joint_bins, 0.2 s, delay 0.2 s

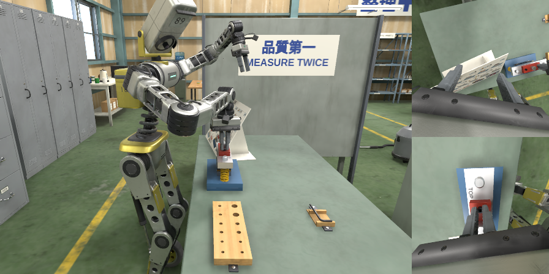R joints 66 42 -74 120 -106 98 144, 360 -136 155, 0 0 -100, -94 -35 0, 10. L joints 118 60 -81 107 -75 103 34, 415 254 439, 28 -9 -96, -29 -96 1, 74. Torso joints 466. Base. Camera 463 -1130 509, -17 94 -30, 98 18 0

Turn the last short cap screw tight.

129 128 127 128 128 127 117 59 128 128 128 128 128 128 128 171 128 128 128 128
